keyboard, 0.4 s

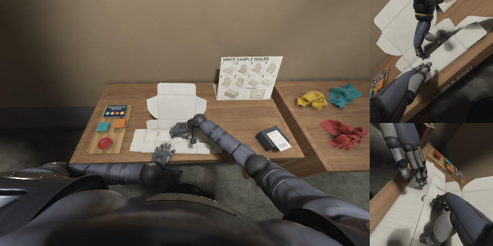R -31 705 349, 0 100 3, -99 0 15, 72, tips 15 3 125, 22 90 125, 4 89 125, -12 91 121, -28 93 108. L -104 687 181, 0 100 -7, -6 -7 -100, 31, tips 56 -104 75, 27 -146 95, 4 -154 102, -17 -145 97, -40 -121 87. Base. Head 8 57. Camera 721, 0 84 54, 100 0 0

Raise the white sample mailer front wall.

R> x15 thumb 1 -1 -1 middle 0 2 0 L> a21 f6 s70 i9 e3 l1 x1
